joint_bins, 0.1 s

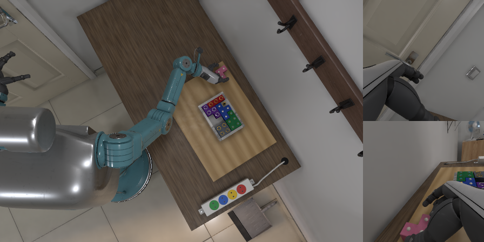R joints 29 20 10 62 -45 -82 149, 467 -625 57, 45 -61 -65, -81 -59 0, 46, tips 15 5 124, 15 88 125, 7 44 74. L joints -26 14 15 141 46 -27 59, 401 237 255, 64 -76 -13, -77 -63 -7, 96, tips 15 12 123, 21 -106 124, 4 -106 125. Torso joints 349. Camera 4 -452 1371, 16 1 -99, 3 -100 -1

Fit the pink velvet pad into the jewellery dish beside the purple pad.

128 128 128 126 128 129 129 120 128 129 128 128 127 128 128 128 128 128 128 128 128 128 128 128 255 128 128 128 128 128 128 128 128 128 128
